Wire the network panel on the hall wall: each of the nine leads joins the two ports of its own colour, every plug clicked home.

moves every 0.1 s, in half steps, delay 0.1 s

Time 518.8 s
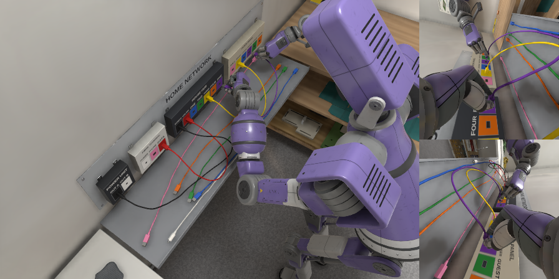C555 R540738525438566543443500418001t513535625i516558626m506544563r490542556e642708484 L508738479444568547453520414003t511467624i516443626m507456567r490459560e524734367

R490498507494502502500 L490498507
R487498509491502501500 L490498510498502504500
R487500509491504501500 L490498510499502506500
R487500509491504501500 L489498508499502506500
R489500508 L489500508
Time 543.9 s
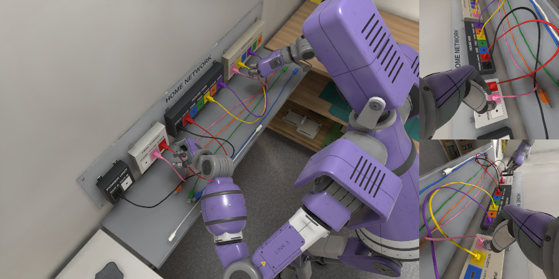C555 R531729492449563559426502433008t515530625i515563625m507543574r490540566e645706484 L462729392422562501497498400007t515469624i515436626m506458572r490459566e511714297

R516500484503530500500 L523500498499464506500
R517500483503530500500 L523500498499462506500m500499501
R518500485503532500500 L523500498498462504500m500499501
R517502483503534500500 L525502497498462504500
R516502481503534500500 L525504497498464504500
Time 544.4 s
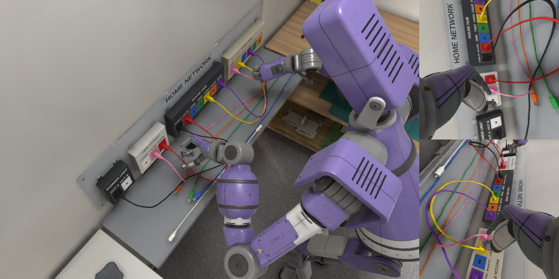C555 R537729488467561572410503457008t515530625i515563625m507543575r490540566e644715480 L468729391424559474530497405008t515469624i515436626m506457574r490459566e513726311

R518504480504536499500 L527504496498464504500
R521502481506538501500 L528504498498464504500
R521502481506538501500 L528502498498466504500
R519504482503538500500 L528502495498470504500
R519504482503536500500 L528504495498472504500e518520546
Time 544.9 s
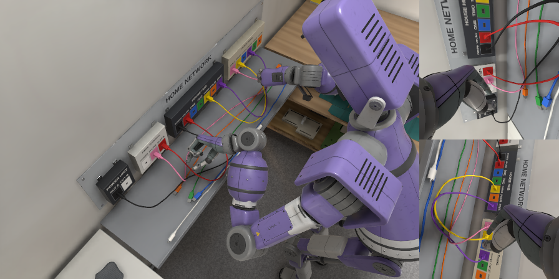C555 R543729484492558581401503489008t515530625i515563625m507543575r490540566e634728473 L475729389434557451559498419008t515469624i515436626m506456574r490459566e515734327

R519502482504536499500 L527504496497474502500e535530549
R519502482504538499500 L527504496498476501500e558544555
R519504482504538499500 L527504493498478501500e567546550
R519504482504538499500e450532460 L529504492500480503500e565538544
R517502483504536499500e453534447 L527502493498482504500e557526536
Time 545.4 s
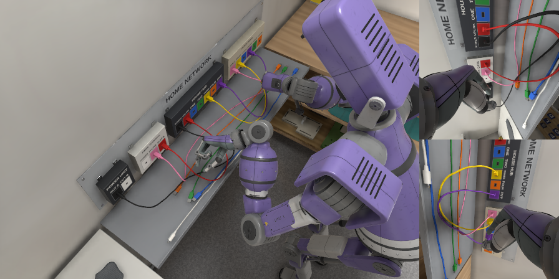C555 R549730479520556581403502523008t515530625i515563625m507543575r490540566e621737465 L483730386446555437575498434008t515469624i515436626m506456574r490459566e526743340

R517504483503536500500e458538434 L527504493497484502500e552522532
R520504483503536500500e463542416 L529504492498484501500e548518527
R522504482504534499500e468540410 L531502493500486503500e545514522
R525504480504530499500e480530419 L531502493500488503500e544512518
R528504480504526499500e488522435 L533504491498492501500e548512513
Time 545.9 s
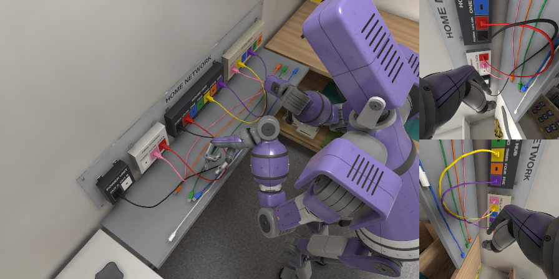C555 R555731474544554572415501552008t515530625i515563625m507543575r490540566e611747446 L491731384454553429584500445008t515469624i515436626m506456574r490459566e540748348

R526502482503516500500e499514454 L533504491500494500500e551512510
R525502483502510499500e507510468 L531504493e550510509
R515500490e506504484 L518502495e532506504
hold
hold
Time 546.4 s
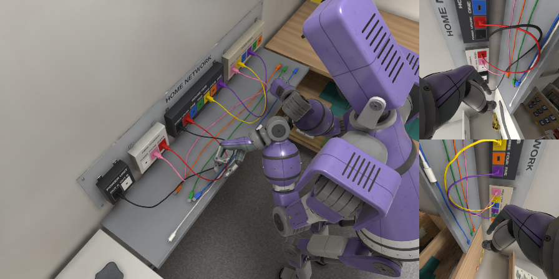C555 R561731470552553567421500561008t515530625i515563625m507543575r490540566e611750435 L498732382456553427586500448008t515469624i515436626m506456574r490459566e552751350

L498500501
hold
B500503500
B500509500
B500515500
R498500497 B500521500
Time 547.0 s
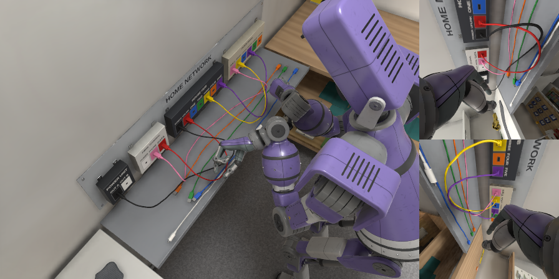C555 R561732469552553567421500561008t515530625i515563625m507543575r490540566e610750433 L497732382456553427586500448008t515469624i515436626m506456574r490459566e551751349

B500526500
B500530500
B500533500
B500536500
B500536500
